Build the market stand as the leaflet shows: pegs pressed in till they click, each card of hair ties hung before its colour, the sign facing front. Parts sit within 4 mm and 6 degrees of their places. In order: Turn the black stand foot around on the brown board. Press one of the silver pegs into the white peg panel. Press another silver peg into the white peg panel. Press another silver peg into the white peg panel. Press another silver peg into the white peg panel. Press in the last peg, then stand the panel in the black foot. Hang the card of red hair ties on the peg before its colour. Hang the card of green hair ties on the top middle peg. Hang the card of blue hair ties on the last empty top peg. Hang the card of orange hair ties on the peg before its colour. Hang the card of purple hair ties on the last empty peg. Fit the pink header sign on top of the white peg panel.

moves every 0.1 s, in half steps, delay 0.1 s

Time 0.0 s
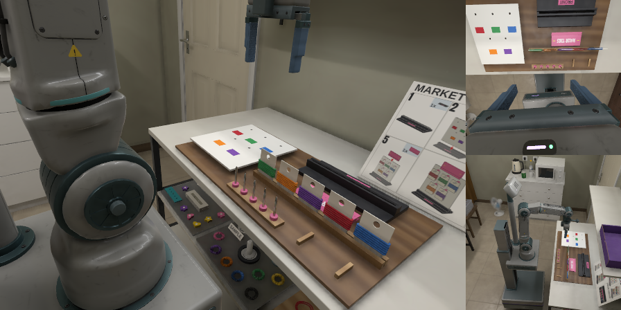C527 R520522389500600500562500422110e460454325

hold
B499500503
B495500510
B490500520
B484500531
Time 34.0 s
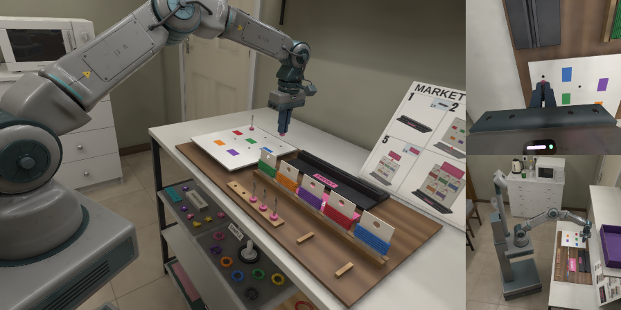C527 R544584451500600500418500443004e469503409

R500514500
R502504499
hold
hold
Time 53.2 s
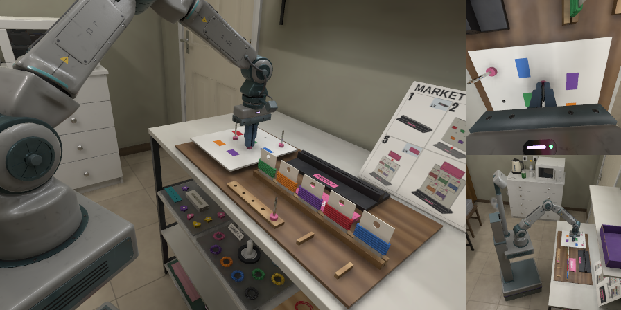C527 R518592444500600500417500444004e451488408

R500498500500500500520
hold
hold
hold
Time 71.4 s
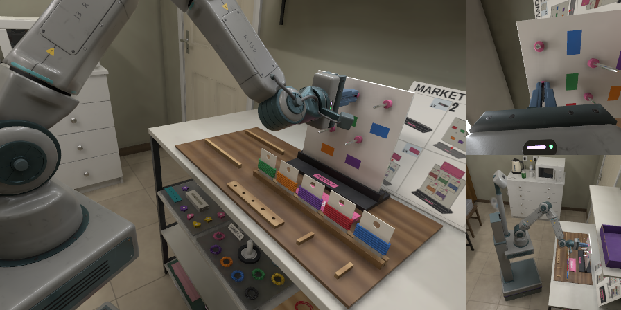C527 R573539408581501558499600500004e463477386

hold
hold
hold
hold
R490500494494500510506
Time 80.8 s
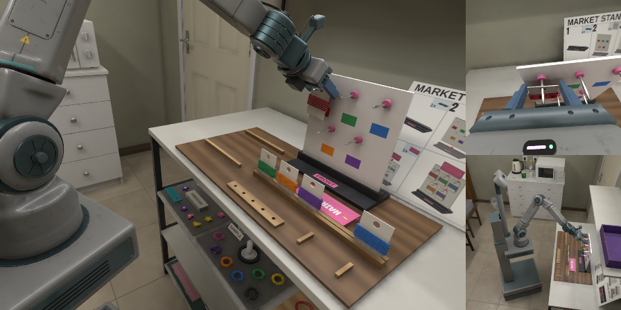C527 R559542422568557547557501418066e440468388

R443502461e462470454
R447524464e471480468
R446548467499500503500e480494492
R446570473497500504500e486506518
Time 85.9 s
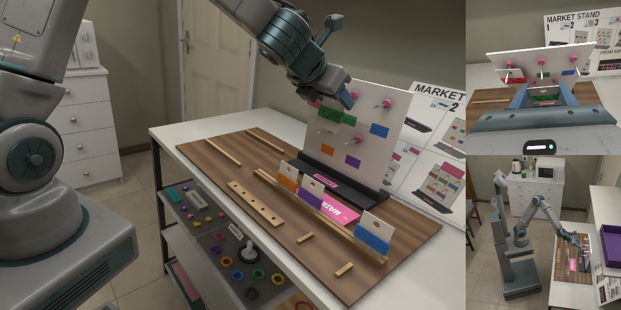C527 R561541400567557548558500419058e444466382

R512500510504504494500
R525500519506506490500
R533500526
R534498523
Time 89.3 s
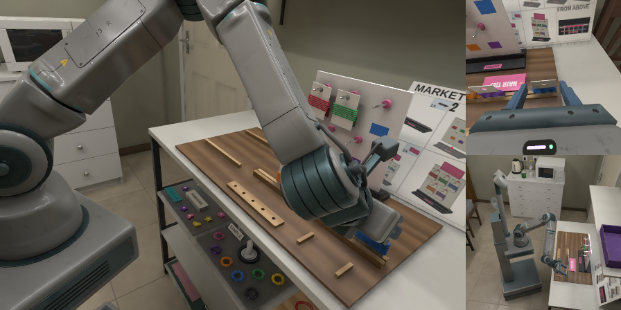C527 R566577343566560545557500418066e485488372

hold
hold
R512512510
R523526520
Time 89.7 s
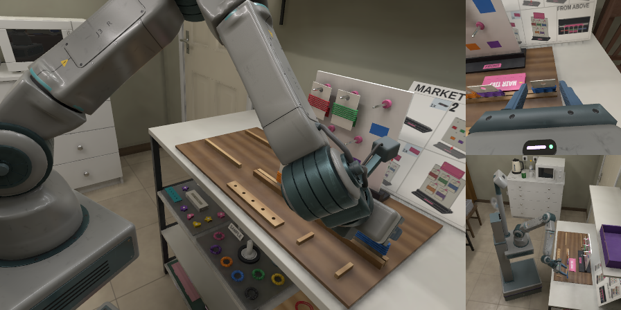C527 R566577343565561545557500418066e485488372

R529532522
R522526518
R512514510
hold
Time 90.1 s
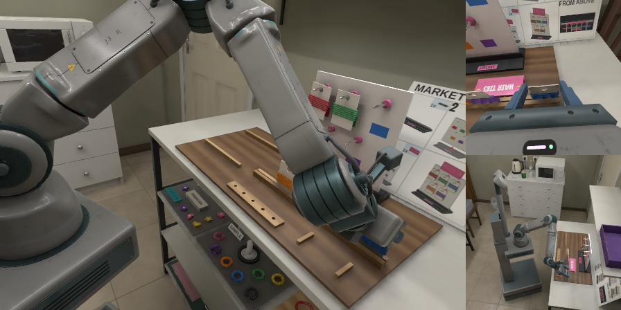C527 R571583347565561545557500418066e488493374

hold
R500500500500500500497
hold
R500500500500500500497
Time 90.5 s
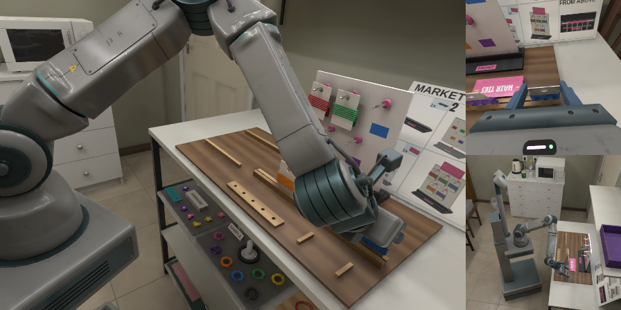C527 R572584347565561545557500418063e488493374

hold
R500498500500500500497
hold
R500500500500500500497
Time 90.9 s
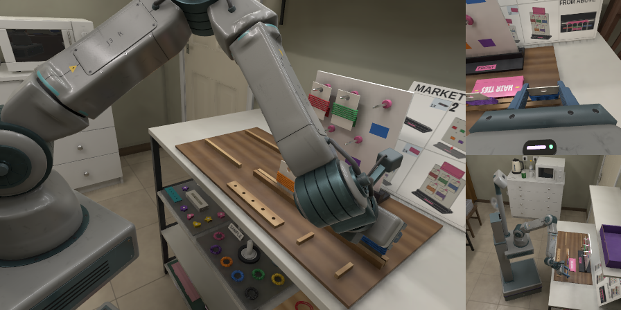C527 R572584347565561545557500418058e488493374

hold
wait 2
R500478500
R503452501e480476501
R511432508e473470504
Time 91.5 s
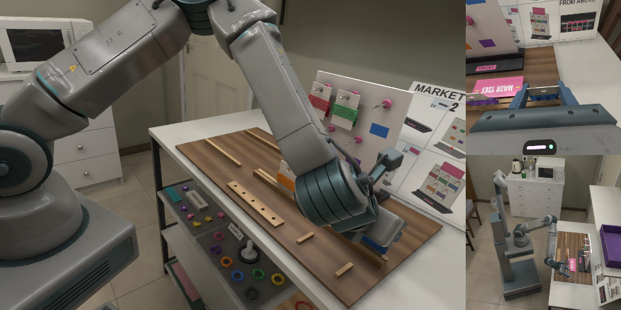C527 R572582347565561545557500418058e488492374

R518426518e469468504
R520420531e461464506
R515420544502498499500e456464511
R503428561501498497500
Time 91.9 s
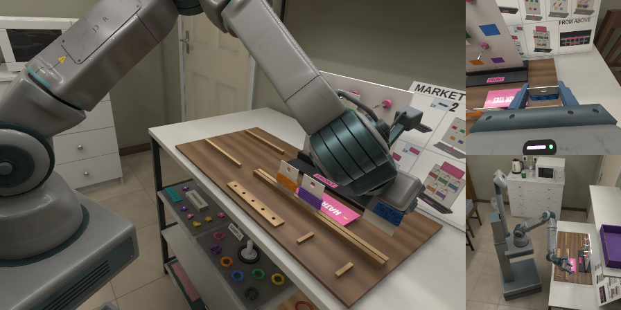C527 R575564352565561545557500418058e478483376

R493442572501500497500
R486446580
R486450580502500499500
R488452580504500498500e445474520
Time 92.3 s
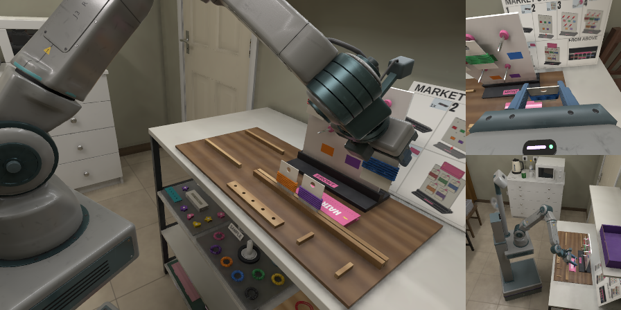C527 R575553365566559546557500418058e469477379

R488454575e449480519
R488462562e459484511
R493472544501500497500e471488505
R497484521e486494503
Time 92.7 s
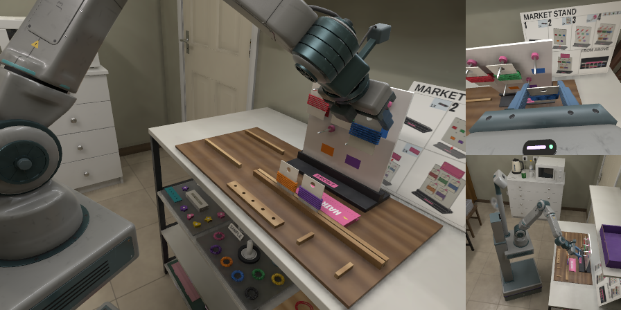C527 R572543381567558547557500418058e458473383

hold
hold
hold
hold
R513502509
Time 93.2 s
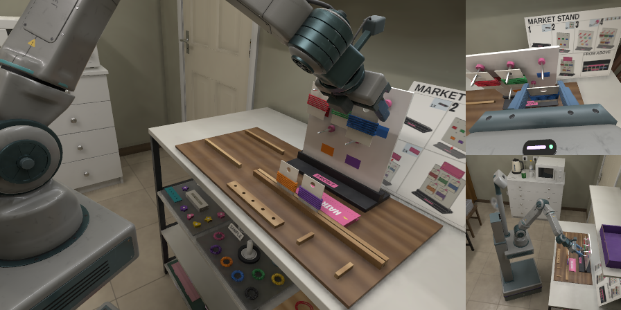C527 R572541384567557547557500418058e456472383

R528502520
R535502525
R533500522
R530498521
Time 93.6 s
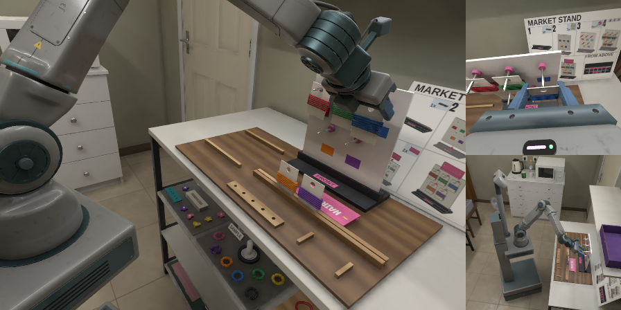C527 R577542387567557547557500418058e459475385

R530498521
R521502514
R507504505501502502508
R501502502
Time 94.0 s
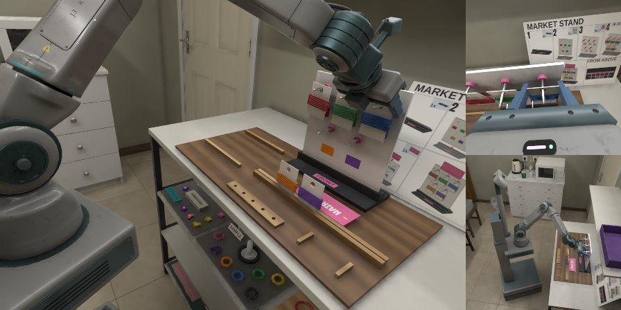C527 R583542391567558547557500418058e463478387

hold
hold
hold
hold
R477498485
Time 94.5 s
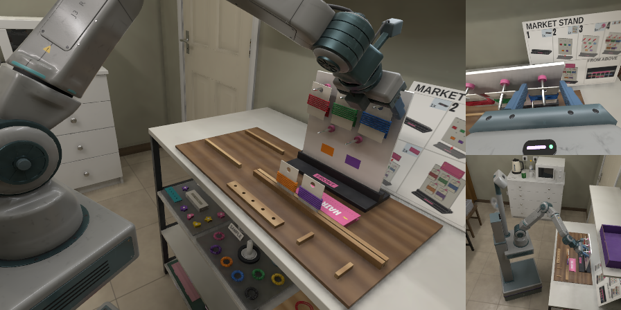C527 R583542391567558546557500418066e463478387

R453498468e469472486
R438496457e462466481
R438504459
R432530476
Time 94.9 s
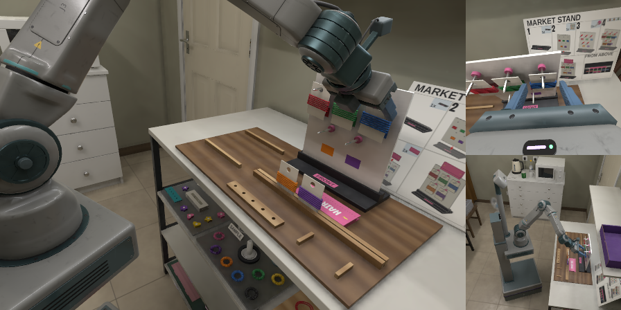C527 R574542386567558546557500418066e458473385

R426554494
R426572508
R425576510499498503500e481502516
R424576509497498504500e486508525
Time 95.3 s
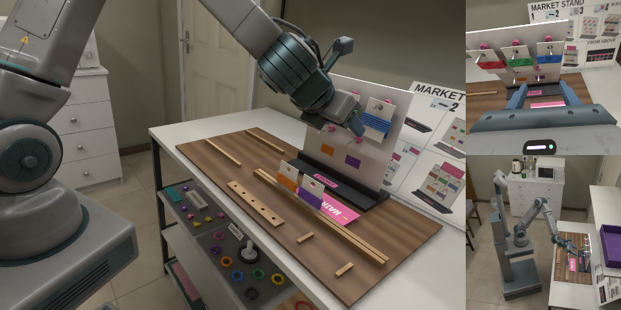C527 R559551384567557547557500418066e451469382

R425576510
R427576514499500503500
R431574514497502504500
R444560512e495522540
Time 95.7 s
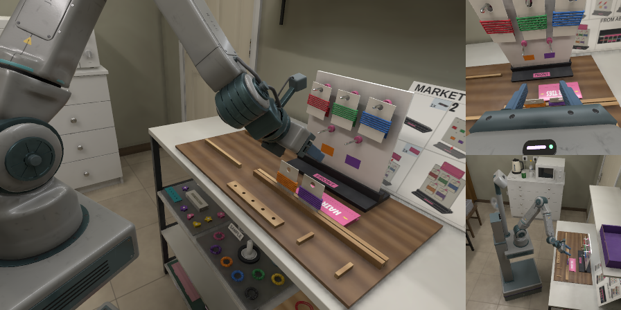C527 R543568386566559546557501418066e448471388

R458542510
R478524504
hold
hold
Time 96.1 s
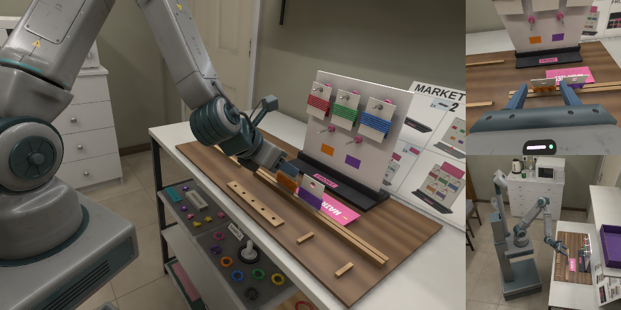C527 R534577388566560545556500417066e448475395

hold
hold
R514512511497500504500
R528526520495498507500
R533530522493498508500
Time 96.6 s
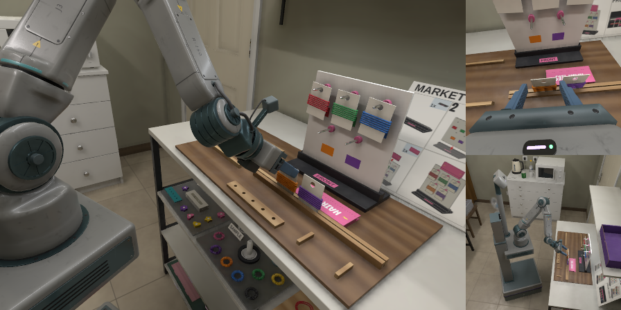C527 R535578389565561545557500417066e449476395

R526526516495500507500
R514514511
R506506504
hold
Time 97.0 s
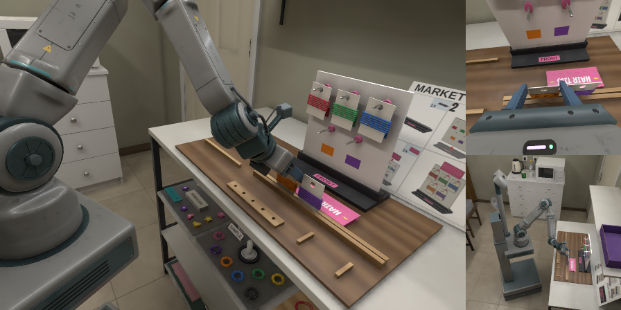C527 R540584393562566543557500418066e453480398

R499500498500500500497
hold
R500498500500500500497
hold
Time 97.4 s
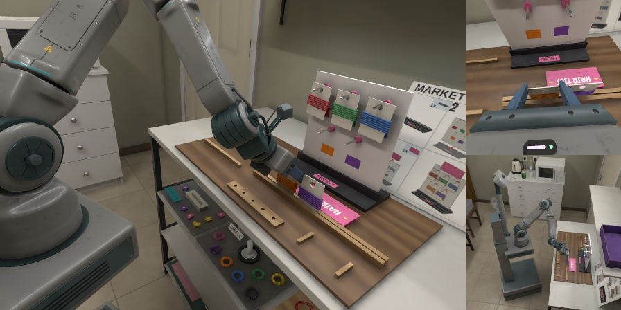C527 R540584392562566543557500418063e453480398

R500500500500500500497
hold
R500500500500500500497
hold
hold
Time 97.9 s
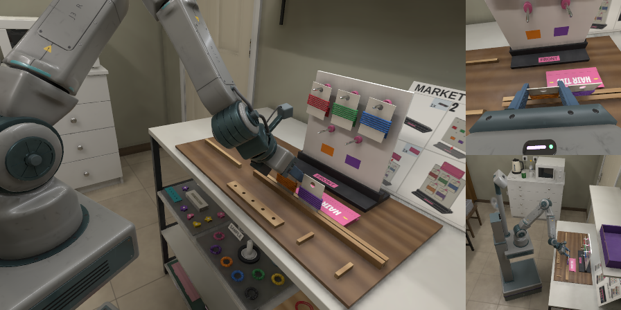C527 R540584393562566543557500418058e453480398

hold
R501478502e485486492
R506454504e471470477
R518434514e467460465
R531432527503500496500
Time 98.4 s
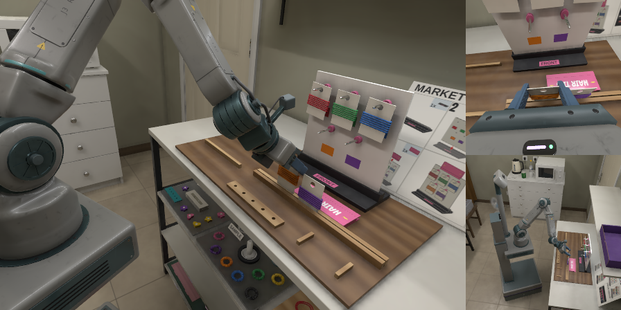C527 R541577393562566543557500418058e450477396

R546446549505500493500
R553468563508500489500
R549484558508500489500e512526530
R536490542507500492500e511524526
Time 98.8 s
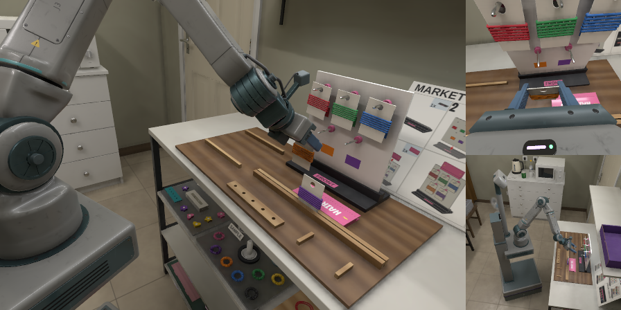C527 R551568404565560545557500418058e447474394

R520494522
hold
R500498500
hold
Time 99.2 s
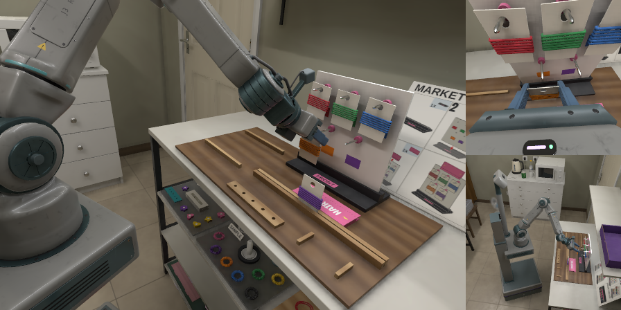C527 R555567408567558547557501418058e449477397

R500500500
hold
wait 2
R513500509499500503500
R529500517497502504500
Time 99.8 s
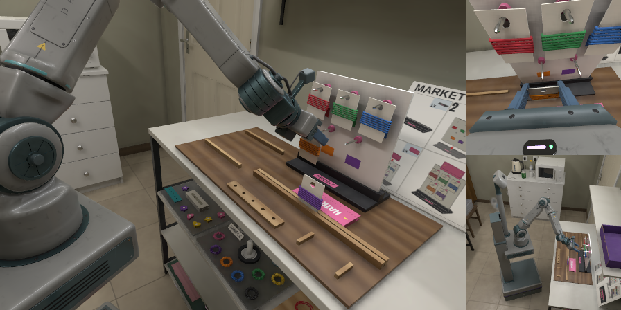C527 R555567408567558547557501418058e449477397

R536502523497502504500
R533500526
R532500524
R529500522
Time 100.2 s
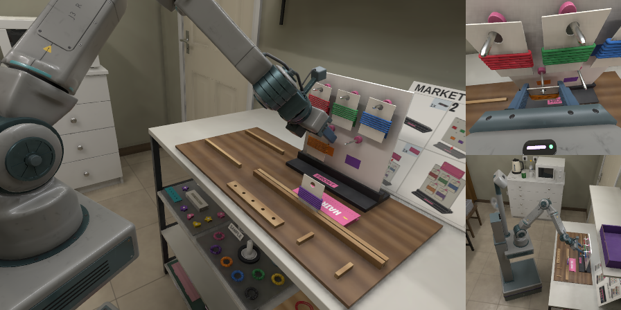C527 R562567413566560546556501417058e453479398

R520500513e510514511
R509502505500500500508
hold
R500502500
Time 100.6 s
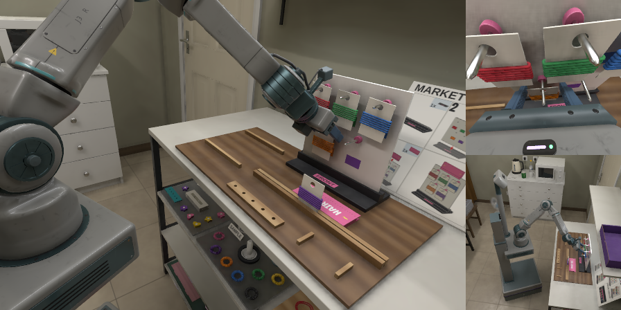C527 R566567415566560546556501417066e455482399

hold
hold
hold
R477498485
R455496467
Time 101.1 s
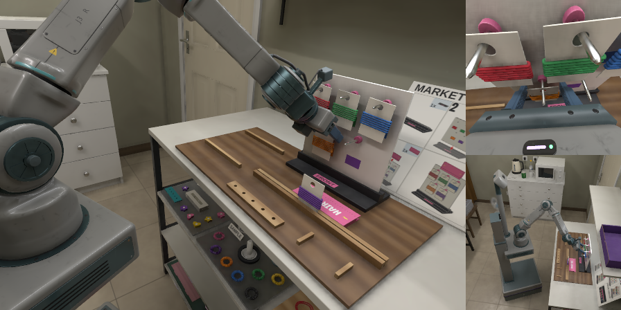C527 R566567415566560546556501417066e455482400

R443494457
R444498454e471472481
R451504437e481478480
R459510418e497484477
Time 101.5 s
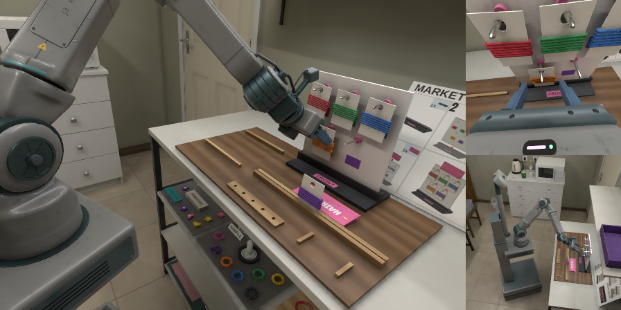C527 R555567407566560546556501417066e449476396

R466514405e512488474
R470518403497500499500e523492475
R475526408e536504482
R482536413e550516489
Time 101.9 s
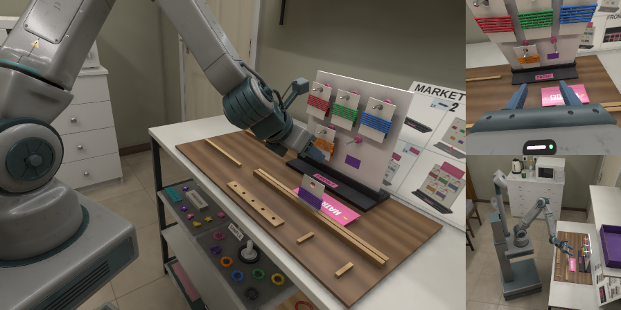C527 R546570386566560545556500417066e453474390

R488540430e550522493
R491532451499500503500e543522497
R496518473e524514499
hold
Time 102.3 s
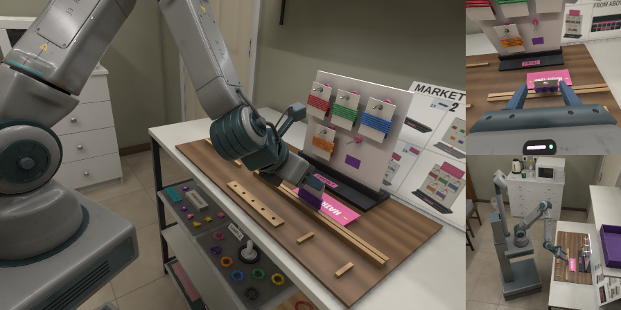C527 R544577373566560545556500417066e460477389

hold
hold
hold
R515512513501500497500
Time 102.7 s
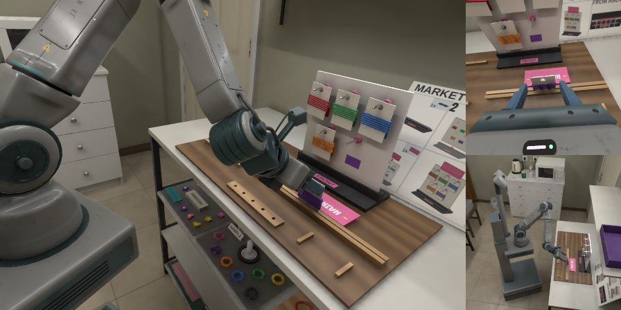C527 R543577372566561545556500417066e462478389

R529524523503498496500
R535528525504498496500
R530522521504500494500
R518512514
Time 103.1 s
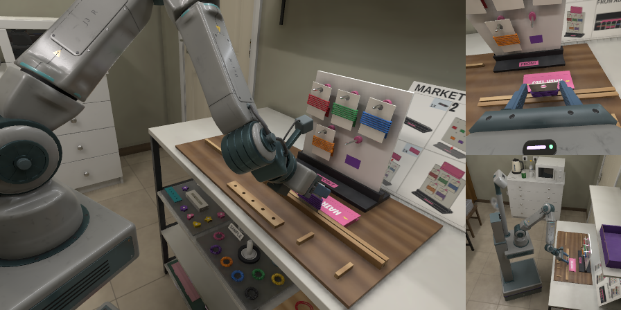C527 R549582376567558547557500418066e466483391

hold
hold
R499500498500500500497
hold
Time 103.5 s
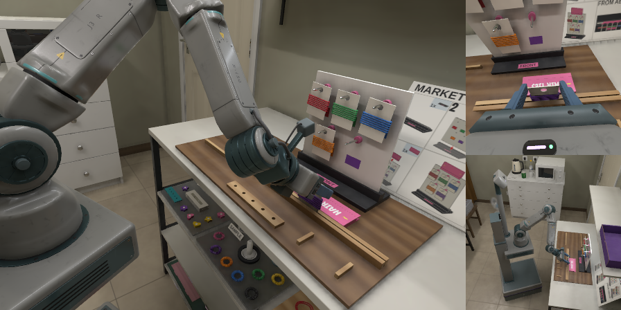C527 R551583377568557547557500418066e468485393

R500500500500500500497
hold
R500500500500500500497
hold
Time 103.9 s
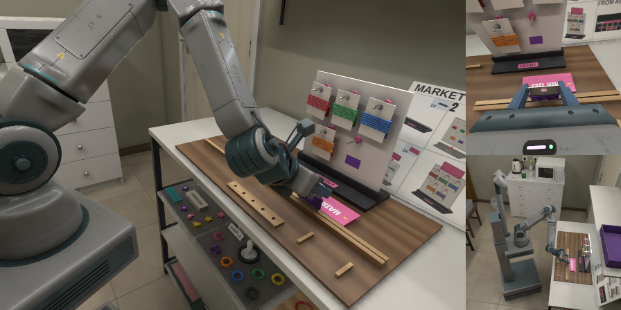C527 R551583377568557547557500418058e468485393

R500500500500500500497
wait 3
R500476500
R504450503e466466486
R515432513e458460483
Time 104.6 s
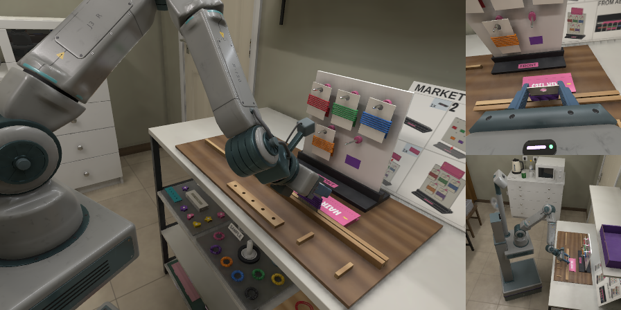C527 R551582377568557547557500418058e467484392

R532432529e462466486
R551450549e481486498
R561474559500498500500e502510513
R554490556e511518517
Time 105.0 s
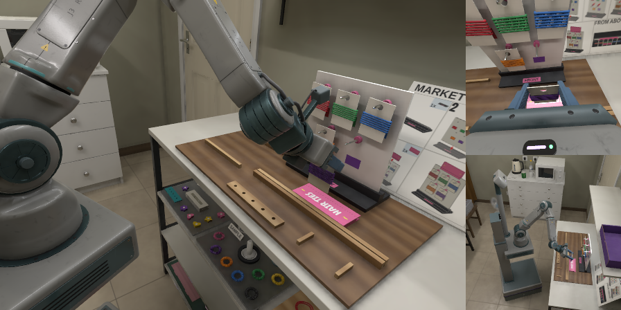C527 R557568383568557547557500418058e460477390

R540494540e509516513
R520492522e505508506
R506498508e502504504
hold
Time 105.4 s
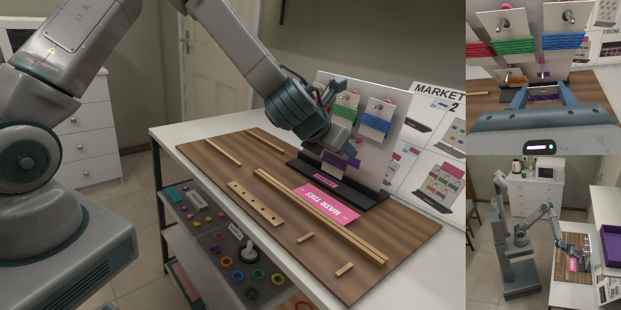C527 R566567392567557547558500418058e461480392

hold
hold
R513498509503500496500
R528496520504498496500
R535498525
